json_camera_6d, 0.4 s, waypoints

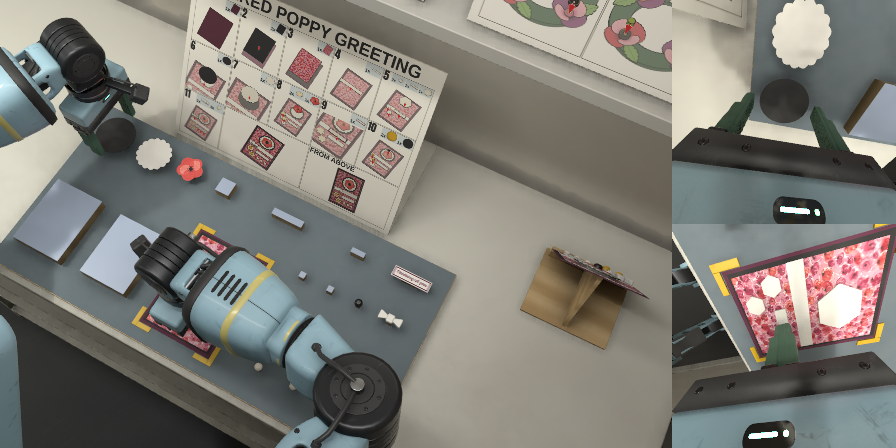R -210 137 1124, 0 42 91, 47 -80 37, 0. L -380 -163 1244, 0 42 91, -48 80 -37, 79. Base. Camera 1107, 0 -42 -91
{"right": {"position": [-0.210, 0.137, 1.124], "rotation": [-0.881, -0.428, 0.201, 0.473, -0.800, 0.370], "gripper": 0.000}, "left": {"position": [-0.380, -0.163, 1.244], "rotation": [0.877, 0.437, -0.202, -0.481, 0.795, -0.369], "gripper": 0.079}, "base": [0.000, 0.000, 0.000]}

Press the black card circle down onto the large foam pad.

{"right": {"position": [-0.179, 0.133, 1.101], "rotation": [-0.775, -0.573, 0.266, 0.632, -0.705, 0.323], "gripper": 0.033}, "left": {"position": [-0.381, -0.157, 1.255], "rotation": [0.877, 0.436, -0.201, -0.481, 0.794, -0.372], "gripper": 0.079}, "base": [0.000, 0.000, 0.000]}
